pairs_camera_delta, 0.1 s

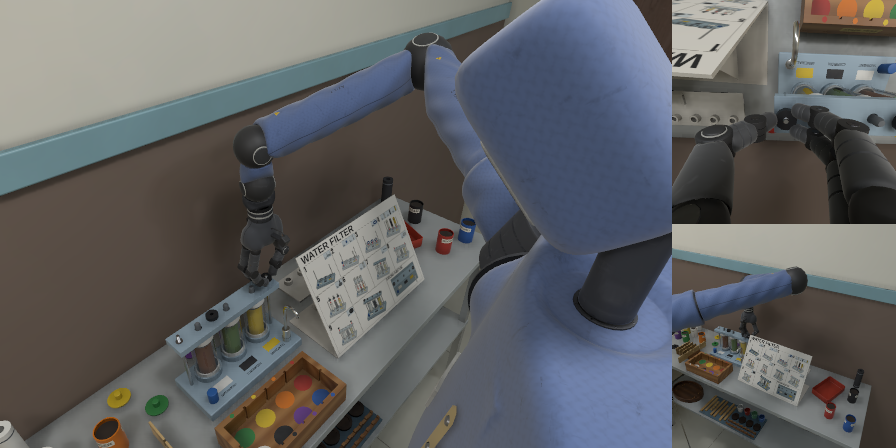R -179 126 1121, -2 81 58, -67 42 -61, 17, tips 0 -20 175, 15 19 177, -15 19 177. Base. Camera 1822, 2 -81 -58

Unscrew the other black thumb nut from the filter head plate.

position x=+0 y=+0 z=+1 rotation rx=+0.4 ry=-19.2 rz=-13.6 grip=-15 thumb thumb_x=+0 thumb_y=+21 thumb_z=-9 index index_x=+0 index_y=-17 index_z=-6 middle middle_x=+0 middle_y=-16 middle_z=-7 | base forward=+0 left=+0 turn_left=+0.0
